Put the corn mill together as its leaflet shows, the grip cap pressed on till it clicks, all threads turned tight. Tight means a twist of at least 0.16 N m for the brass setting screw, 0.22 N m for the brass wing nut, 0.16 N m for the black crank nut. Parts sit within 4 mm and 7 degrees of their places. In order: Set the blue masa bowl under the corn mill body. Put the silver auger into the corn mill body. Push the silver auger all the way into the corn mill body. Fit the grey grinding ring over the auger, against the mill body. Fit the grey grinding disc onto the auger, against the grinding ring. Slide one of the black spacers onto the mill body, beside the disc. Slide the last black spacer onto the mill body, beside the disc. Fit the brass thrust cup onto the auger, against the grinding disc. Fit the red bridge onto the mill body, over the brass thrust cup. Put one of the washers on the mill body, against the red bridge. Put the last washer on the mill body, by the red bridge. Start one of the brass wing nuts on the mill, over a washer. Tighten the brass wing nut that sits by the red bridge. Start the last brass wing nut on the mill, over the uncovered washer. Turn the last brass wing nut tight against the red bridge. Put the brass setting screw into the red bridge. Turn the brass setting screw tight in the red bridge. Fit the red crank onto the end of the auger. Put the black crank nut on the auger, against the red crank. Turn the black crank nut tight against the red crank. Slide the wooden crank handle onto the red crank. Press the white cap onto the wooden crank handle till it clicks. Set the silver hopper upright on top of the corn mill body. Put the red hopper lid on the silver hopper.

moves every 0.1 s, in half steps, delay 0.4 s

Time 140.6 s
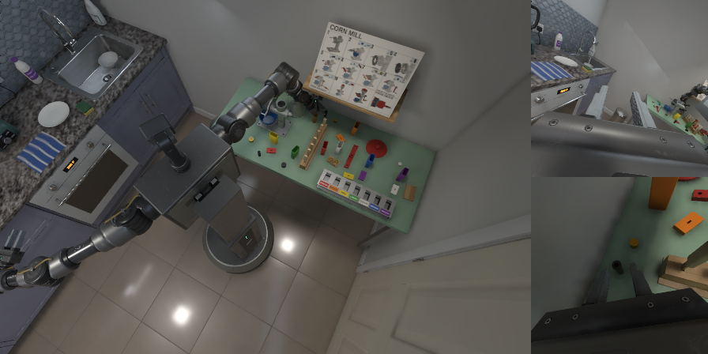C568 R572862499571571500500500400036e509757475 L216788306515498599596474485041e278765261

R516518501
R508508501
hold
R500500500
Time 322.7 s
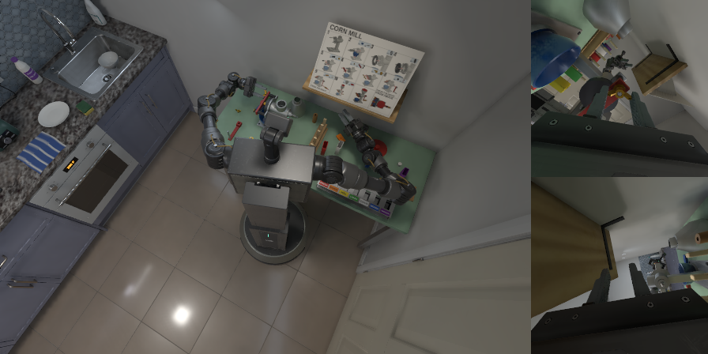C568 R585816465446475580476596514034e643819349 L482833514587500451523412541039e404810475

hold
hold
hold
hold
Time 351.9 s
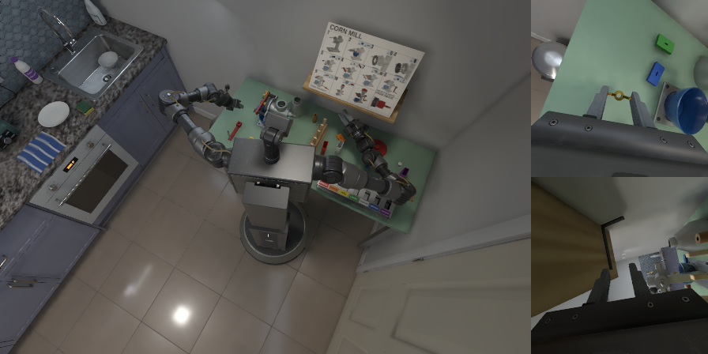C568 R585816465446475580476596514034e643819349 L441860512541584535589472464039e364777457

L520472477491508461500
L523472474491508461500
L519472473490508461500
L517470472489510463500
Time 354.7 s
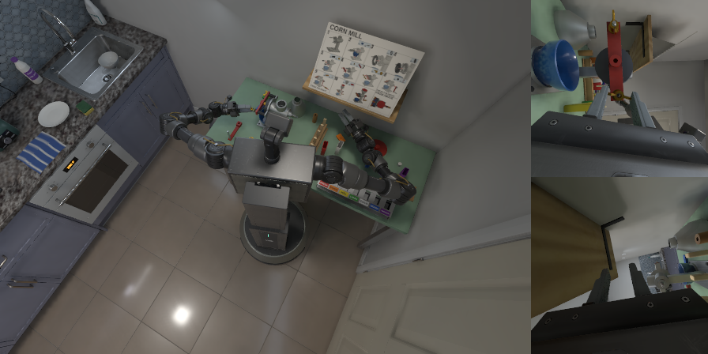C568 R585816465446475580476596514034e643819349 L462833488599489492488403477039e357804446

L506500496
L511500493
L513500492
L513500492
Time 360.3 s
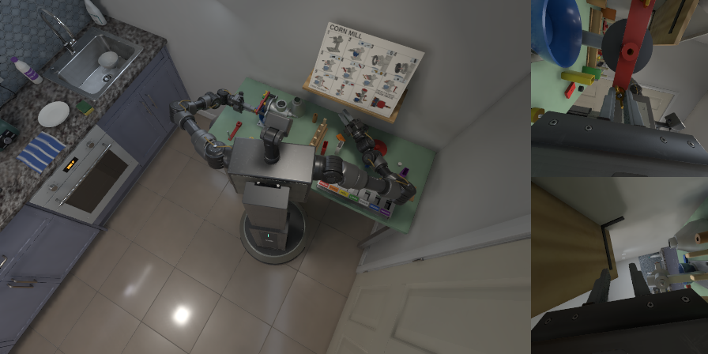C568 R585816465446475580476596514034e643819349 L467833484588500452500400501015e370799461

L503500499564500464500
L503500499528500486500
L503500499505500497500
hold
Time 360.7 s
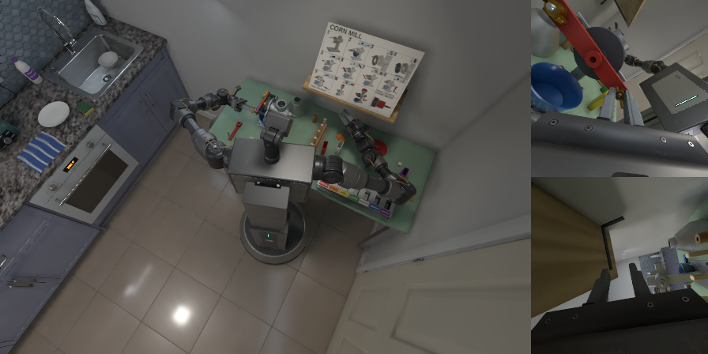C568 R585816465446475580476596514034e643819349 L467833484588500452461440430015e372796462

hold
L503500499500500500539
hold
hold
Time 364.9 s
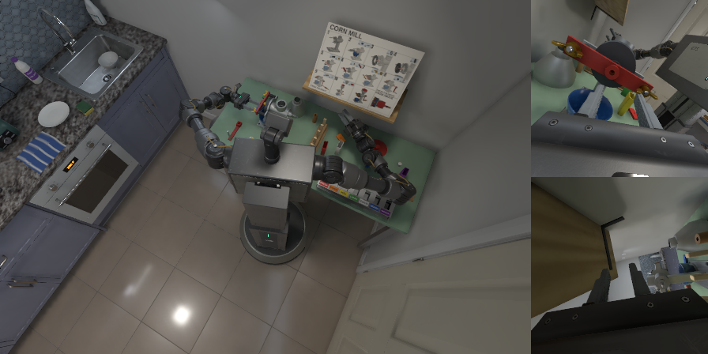C568 R585816465446475580476596514034e643819349 L470838494587500451454469417055e381803467

hold
L497498495
hold
hold
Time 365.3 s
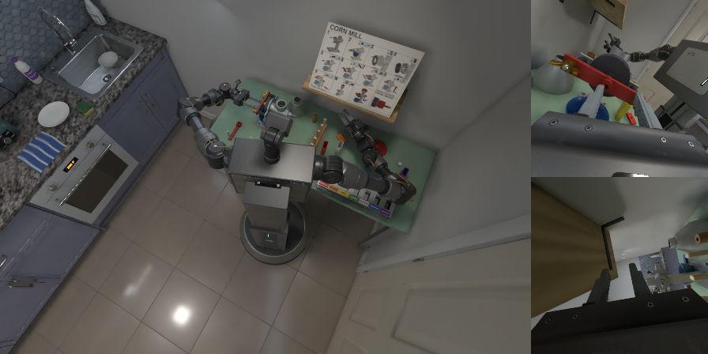C568 R585816465446475580476596514034e643819349 L470832494588500452454469416053e378799466

hold
L494504486
L489510475
L486520472
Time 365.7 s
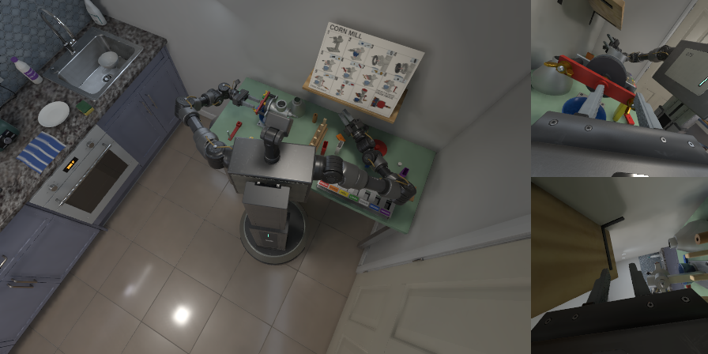C568 R585816465446475580476596514034e643819349 L470831493588500452454469416054e377798466

L488528479
L494538487
L498540499
L505534510
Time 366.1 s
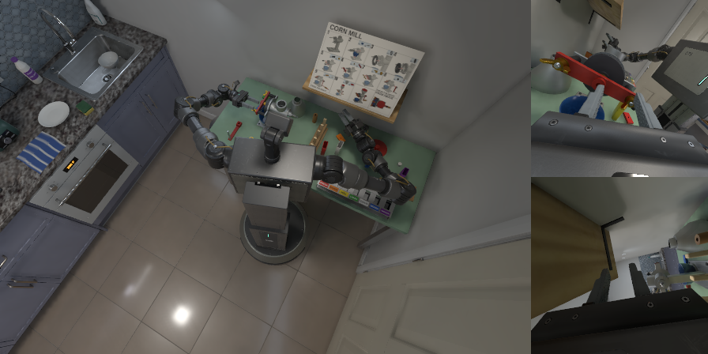C568 R585816465446475580476596514034e643819349 L469831491588500452454469417054e376797465

L509524518
L513510523
L516496528
L516482528
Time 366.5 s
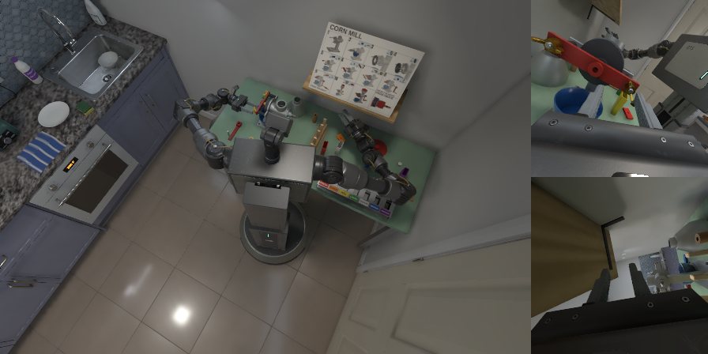C568 R585816465446475580476596514034e643819349 L467837488588500452454469417054e375800464

L512472523
L506462513
L503458503
L497464491
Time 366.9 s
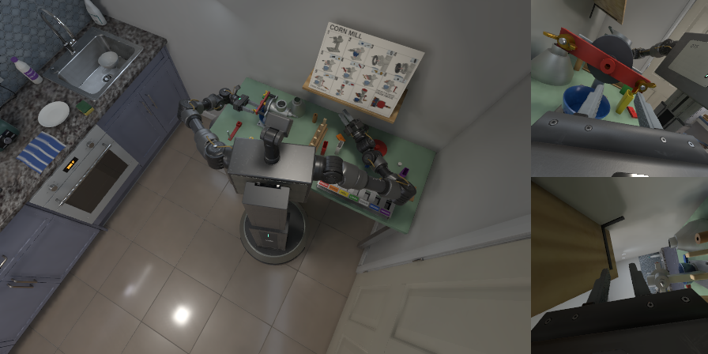C568 R585816465446475580476596514034e643819349 L469840492587500452454469417054e380804466

L491476482
L487490477
L484500472
L484516472
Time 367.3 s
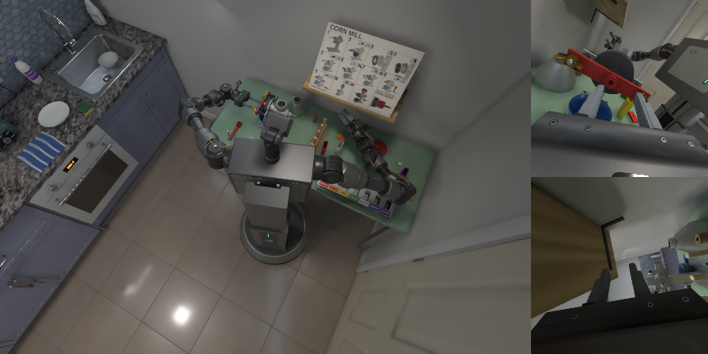C568 R585816465446475580476596514034e643819349 L471835495588500452454470417054e380801467

L487526475
L492536485
L497542497
L503536509
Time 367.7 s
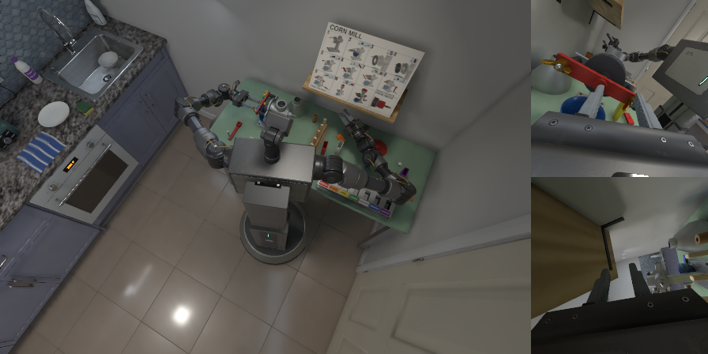C568 R586816465446475580476596514034e643819349 L469831491588500452455470416053e376797465

L509526518
L513512523
L515498526
L516484528
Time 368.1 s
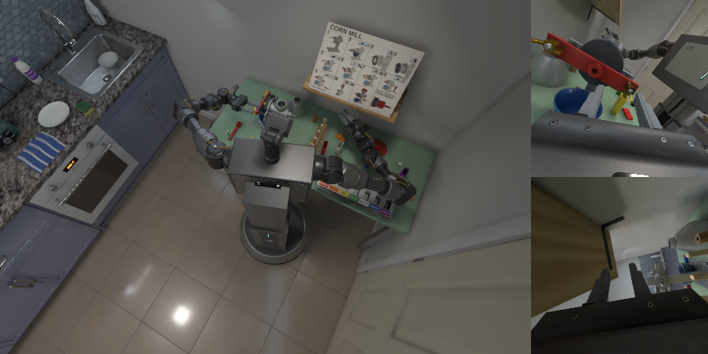C568 R585816465446475580476596514034e643819349 L467837488588500452454469417054e375800464

L513474523
L508464515
L502462507
L492476506
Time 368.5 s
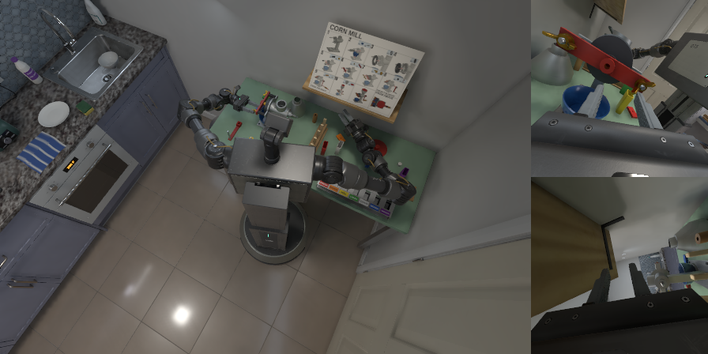C568 R585816465446475580476596514034e643819349 L469840492587500452454469417054e379804466

L478492503
L461502471
L454500435
L465498440e457468476
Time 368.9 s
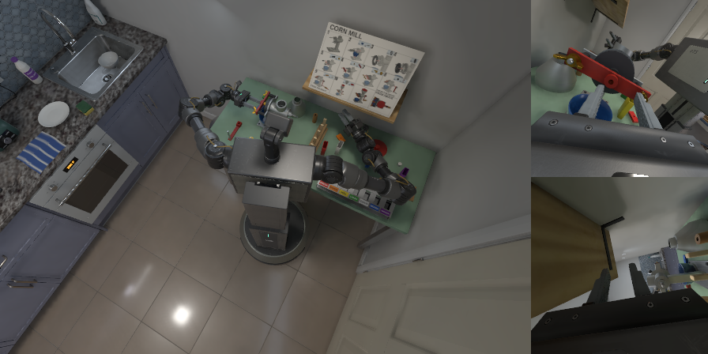C568 R585816465446475580476596514034e643819349 L471834495588500452454470417054e380801467

L484498472
hold
hold
hold
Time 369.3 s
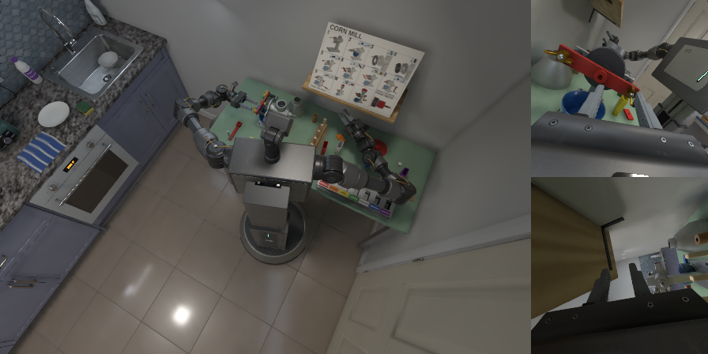C568 R585816465446475580476596513034e643819349 L465834490588500452454469417054e373798463

hold
L499498497
L499498497
hold
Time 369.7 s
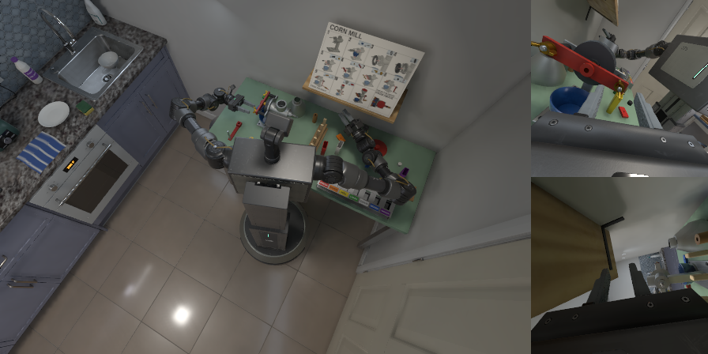C568 R586816465446475580476596514034e643819349 L463833486588500452454469417054e372796462

hold
hold
L518500489
L536500480
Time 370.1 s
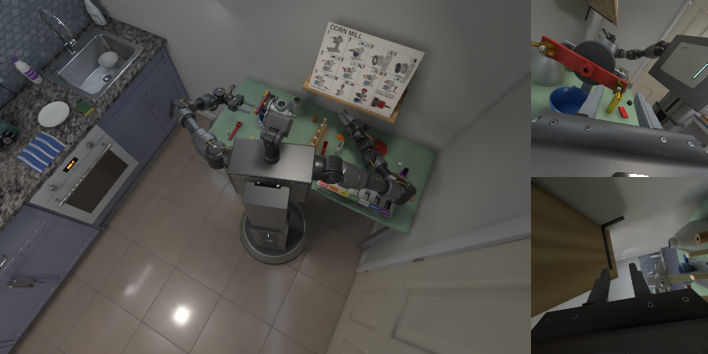C568 R585816465446475580476596514034e643818349 L463833486588500452454469417054e371796462

L533500481505500497500
L515500492509500497500
L500500500508500496500
hold
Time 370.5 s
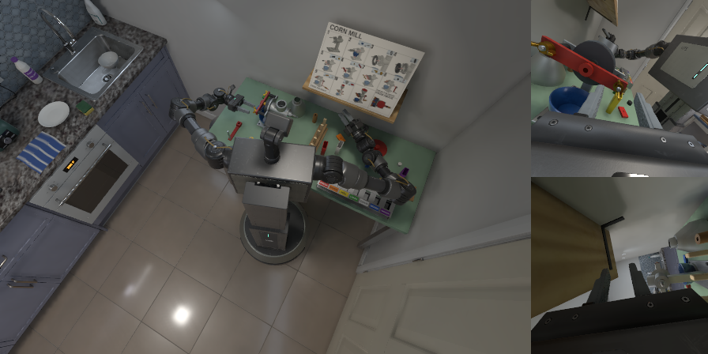C568 R585816465446475580476596514034e643818349 L463833485588500452454469417054e371795462

hold
L500500500500500500460
L500500500500500500460
L500500500500500500460
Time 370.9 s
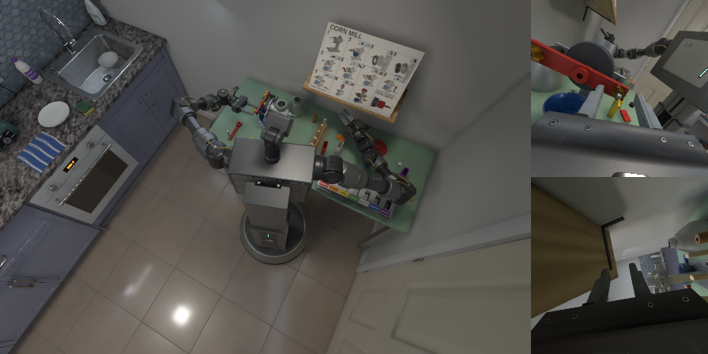C568 R586816465446475580476596514034e643818349 L468833483588500452454474415054e373794464

L500498500500500500460
L500500500500500500468
hold
L499498497505500497500
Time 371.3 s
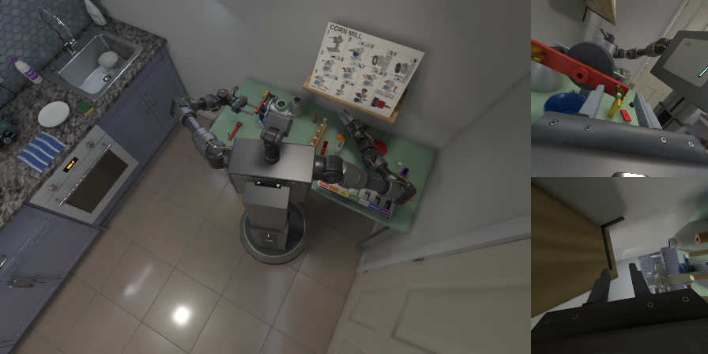C568 R585816465446475580476596514034e643818349 L468833483588500452453474415046e373794464

L499498497533500481500
L499498497566500465500
L499500497586500454500
L499500497591500452500
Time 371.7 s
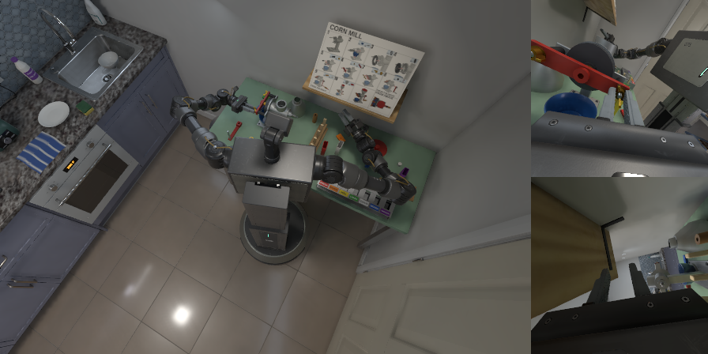C568 R585816465446475580476596514034e643818349 L468833483588500452454474415015e373794464

L499500497589502451500
L499500497584502456500
L499500497555500472500
L499500497525500487500
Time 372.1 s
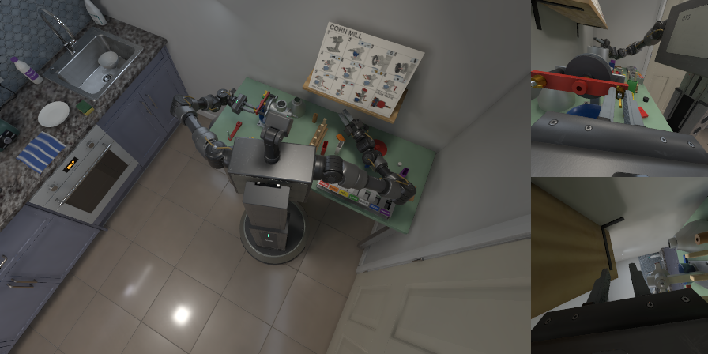C568 R586816465446475580476596514034e643818349 L468833484588500452453516413015e374793465

hold
hold
L499500497523502488500
L499500497540502479500
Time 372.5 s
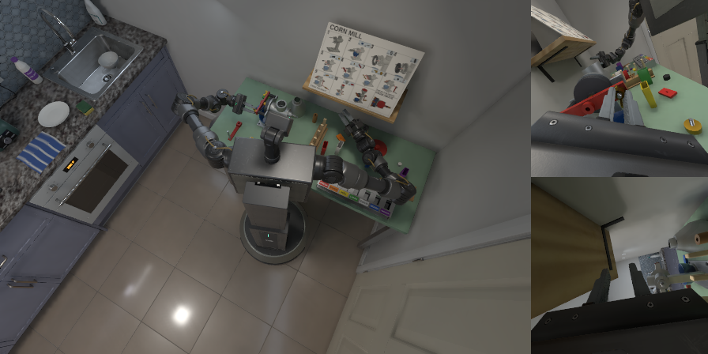C568 R586816465446475580476596514034e643818349 L468833484588500452465569436015e377792466

L499500497533500481500
hold
hold
R461506496494494492500 L499500497504502499535
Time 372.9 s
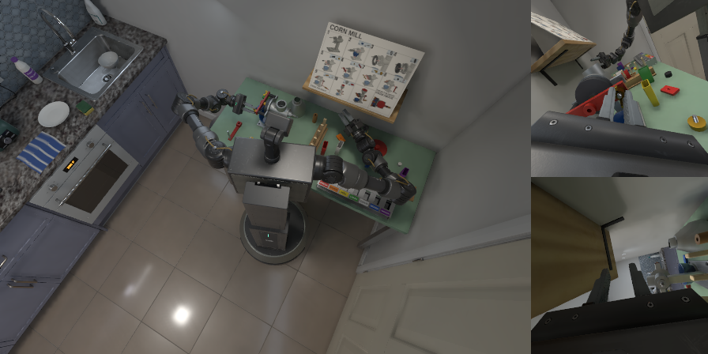C568 R585816465446475580476596514034e643818349 L468833484588500452468574440015e377792467

R424514494490488484500 L497500497
R404516492489484475500 L486500504
R406518493488480471500 L473500512503500499500
R406516491490476467500 L467500519
